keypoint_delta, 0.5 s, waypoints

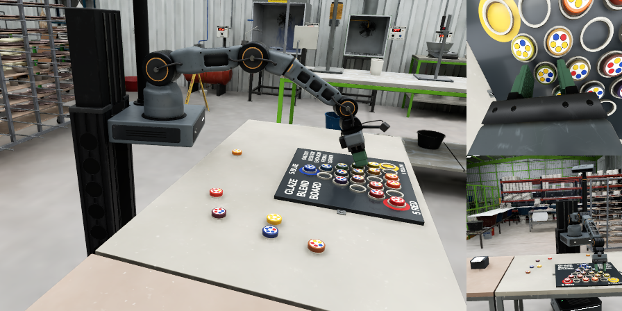R 447 418 1126, 39 91 -12, -31 0 -95, 43. Base. Camera 464, 1 35 94, 100 -4 0

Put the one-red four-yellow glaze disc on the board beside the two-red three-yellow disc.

R364474540469512522463513503 B500500500
